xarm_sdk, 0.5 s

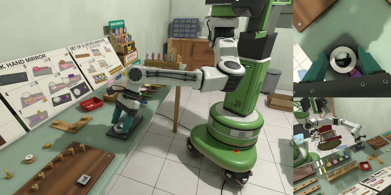R 955 0 35, 45 2 -89, 4 -100 0, 70. Camera 1194 529 456, -52 -72 -46, -81 59 -1
arm.set_servo_cartesian([954.7, 0.3, 35.4, 180.0, -26.7, 2.2])
arm.set_gripper_position(634)

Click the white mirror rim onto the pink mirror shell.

arm.set_servo_cartesian([943.2, 0.7, 88.9, 180.0, -26.7, 1.3])
arm.set_gripper_position(850)
